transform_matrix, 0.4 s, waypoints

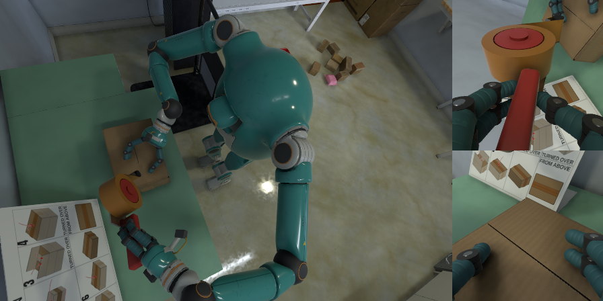R 475 38 121, 71 52 -47, 63 -77 9, 80, tips 0 -50 145, 12 48 146, -12 48 147. L 524 266 326, 41 -81 -43, -30 32 -90, 15, tips 0 16 144, 12 -17 147, -12 -17 147. Base. Camera 416 304 931, -31 -23 -92, -90 39 21
right matrix: 0.317 0.626 0.713 0.475 0.363 -0.774 0.518 0.038 0.876 0.095 -0.473 0.121; gripper: 0.080; thumb: 0.000 -0.050 0.145; index: 0.012 0.048 0.146; middle: -0.012 0.048 0.147
left matrix: -0.863 -0.299 0.408 0.524 -0.494 0.323 -0.807 0.266 0.110 -0.898 -0.427 0.326; gripper: 0.015; thumb: 0.000 0.016 0.144; index: 0.012 -0.017 0.147; middle: -0.012 -0.017 0.147
base: 0.000 0.000 0.000

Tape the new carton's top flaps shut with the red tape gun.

right matrix: 0.341 0.622 0.705 0.475 0.378 -0.777 0.503 0.035 0.861 0.095 -0.500 0.107; gripper: 0.066; thumb: 0.000 -0.046 0.146; middle: -0.012 0.039 0.147
left matrix: -0.906 -0.013 0.423 0.571 -0.381 0.460 -0.802 0.208 -0.184 -0.888 -0.422 0.369; gripper: 0.001; thumb: 0.000 -0.010 0.131; index: 0.012 0.006 0.137; middle: -0.012 0.006 0.136
base: 0.001 -0.001 0.000
